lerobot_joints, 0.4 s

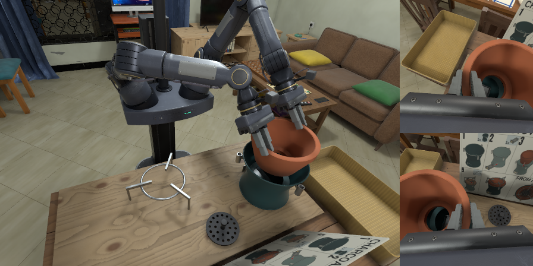R joints -13 65 47 59 95 -57 48, 677 118 1101, 62 20 -75, 30 -95 0, 16. L joints -4 25 -5 95 119 -29 58, 620 301 1107, 64 22 -74, 31 -95 -1, 16. Torso joints 575. Base. Camera 999 -257 1526, -69 33 -64, 39 92 5
{"right_j1.pos": -12.7, "right_j2.pos": 65.3, "right_j3.pos": 47.1, "right_j4.pos": 59.1, "right_j5.pos": 94.7, "right_j6.pos": -57.3, "right_j7.pos": 47.9, "right_grip.pos": 15, "left_j1.pos": -4.1, "left_j2.pos": 24.5, "left_j3.pos": -4.8, "left_j4.pos": 94.6, "left_j5.pos": 118.9, "left_j6.pos": -29.5, "left_j7.pos": 57.7, "left_grip.pos": 15, "t1.pos": 574.7, "forward.pos": 0.0, "left.pos": 0.0, "turn_left.pos": 0.0}

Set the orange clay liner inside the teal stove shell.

{"right_j1.pos": -11.3, "right_j2.pos": 67.3, "right_j3.pos": 43.5, "right_j4.pos": 63.8, "right_j5.pos": 89.1, "right_j6.pos": -52.5, "right_j7.pos": 54.2, "right_grip.pos": 0, "left_j1.pos": -7.9, "left_j2.pos": 29.2, "left_j3.pos": -13.8, "left_j4.pos": 98.7, "left_j5.pos": 111.3, "left_j6.pos": -18.8, "left_j7.pos": 68.9, "left_grip.pos": 0, "t1.pos": 575.8, "forward.pos": 0.0, "left.pos": 0.0, "turn_left.pos": 0.0}
